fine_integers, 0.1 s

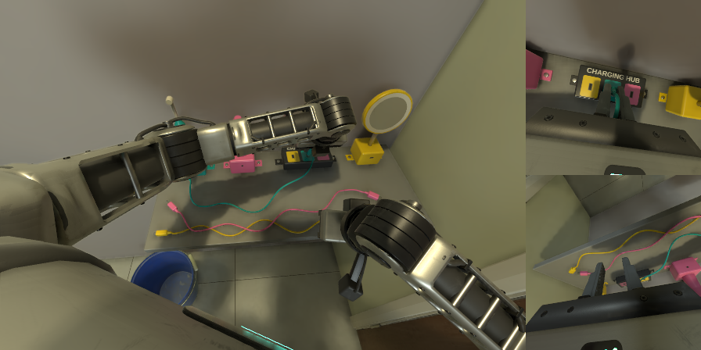R 349 -48 93, 45 12 -88, -26 97 0, 32. L 569 58 68, 45 19 -87, 41 -91 1, 10. Base. Camera 110 26 513, 57 21 -79, 35 -94 0
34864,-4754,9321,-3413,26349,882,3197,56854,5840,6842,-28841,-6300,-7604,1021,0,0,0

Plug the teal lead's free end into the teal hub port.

34869,-4746,9328,-3414,26346,884,3197,57040,5911,6442,-28845,-6297,-7610,0,7,1,-1
